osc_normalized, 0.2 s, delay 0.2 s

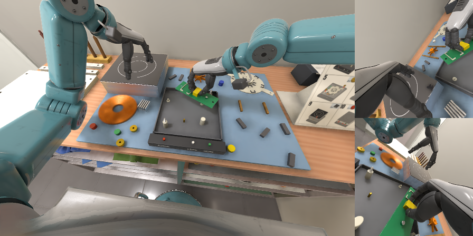R 505 -21 95, 5 10 -99, 47 87 12, 15, tips 15 32 124, 23 62 125, 6 62 125. L 530 190 154, 0 0 -100, -94 34 0, 96, tips 15 12 123, 24 -106 124, 6 -106 125. Base. Camera 169 9 390, 57 7 -82, 13 -99 0

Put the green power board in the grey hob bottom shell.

[-0.006, 0.070, -0.053, -0.001, 0.006, 0.234, 0.99, 0.000, 0.000, 0.000, 0.000, 0.000, 0.000, 0.000, 0.000, 0.000, 0.000, 0.000, 0.000, 0.000, 0.000, 0.000, -1.00, 0.000, 0.000, 0.000, 0.000, 0.000, 0.000, 0.000, 0.000, 0.000, 0.000, 0.000, 0.000]
